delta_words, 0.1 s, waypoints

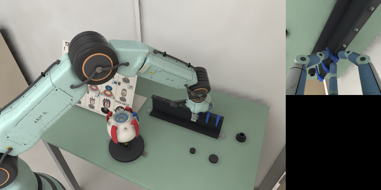R 186 735 647, 17 93 33, 42 -37 83, 26, tips 0 -21 147, 18 10 146, -18 10 146. Base. Camera 1646, -4 70 72, 100 6 0

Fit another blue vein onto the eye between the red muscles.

R right 0 tipaway 0 close 2t500503500i498499500m502499500 B500500500
